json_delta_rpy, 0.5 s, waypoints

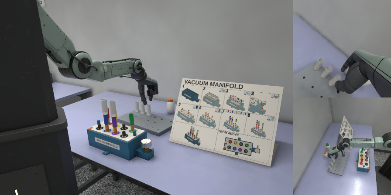R 488 -597 112, 5 -6 -100, 57 -82 8, 21, tips 19 28 149, 20 84 150, 8 52 89, -13 48 80. Base. Camera -722 -107 545, 88 -35 -31, -39 -92 -6

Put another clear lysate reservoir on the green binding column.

{"arm": {"position": {"x": -1.2, "y": 0.1, "z": -32.0}, "rotation": {"roll": 0.3, "pitch": 0.7, "yaw": 0.0}, "index": {"index_x": 0.0, "index_y": 0.4, "index_z": 0.0}, "middle": {"middle_x": 0.0, "middle_y": 0.1, "middle_z": 0.2}, "ring": {"ring_x": 0.0, "ring_y": -0.5, "ring_z": -0.1}}, "base": {"forward": 0.1, "left": 0.0, "turn_left": 0.0}}
